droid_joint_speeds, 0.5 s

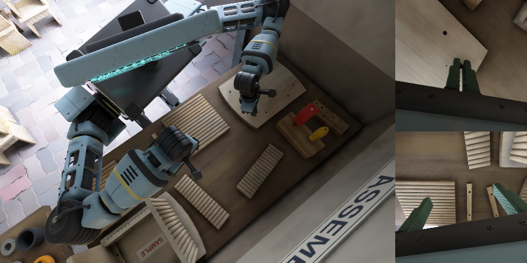R joints 143 42 -86 123 -69 96 -98, 403 -156 200, 0 0 -100, 0 -100 0, 110. L joints 131 50 -103 130 68 -83 98, 473 215 57, 34 9 -94, 28 -96 1, 6. Torso joints 302. Base. Camera 556 -206 880, -26 22 -94, 77 64 -6

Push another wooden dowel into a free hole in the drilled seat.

[0.00, 0.00, 0.00, 0.00, 0.00, 0.00, 0.00, 0.00, -0.04, 0.00, -0.02, -0.01, -0.05, 0.02, 0.01, 1.00, 0.000, 0.000, 0.000, 0.000]
